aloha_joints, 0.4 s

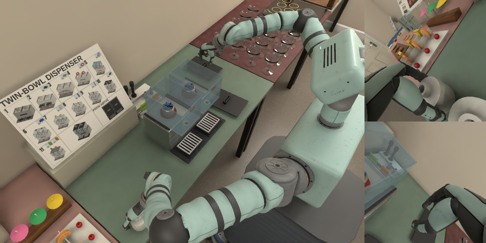R joints 100 64 -90 96 90 -66 78, 602 -198 1041, 0 0 -100, 100 5 0, 19, tips 13 18 104, 12 61 105, 6 37 62. L joints 82 91 -114 117 72 -85 164, 381 485 852, 0 1 -100, -22 -98 -1, 70, tips 13 3 105, 19 -78 107, 6 -81 105. Torso joints 256. Base. Camera 65 618 1807, 40 -48 -78, -76 -64 1
[1.431, 1.583, -1.994, 2.042, 1.261, -1.480, 2.863, 0.87, 0.013, 0.003, 0.105, 0.019, -0.078, 0.107, 0.006, -0.081, 0.105, 1.747, 1.121, -1.569, 1.668, 1.569, -1.158, 1.358, 0.23, 0.013, 0.018, 0.104, 0.012, 0.061, 0.105, 0.006, 0.037, 0.062, 0.256, 0.000, 0.000, 0.000]

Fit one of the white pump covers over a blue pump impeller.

[1.422, 1.574, -1.994, 2.038, 1.252, -1.474, 2.871, 0.87, 0.013, 0.002, 0.105, 0.020, -0.084, 0.105, 0.005, -0.081, 0.105, 1.747, 1.121, -1.569, 1.668, 1.570, -1.158, 1.358, 0.23, 0.013, 0.018, 0.104, 0.012, 0.061, 0.105, 0.005, 0.037, 0.062, 0.256, 0.000, 0.000, 0.000]
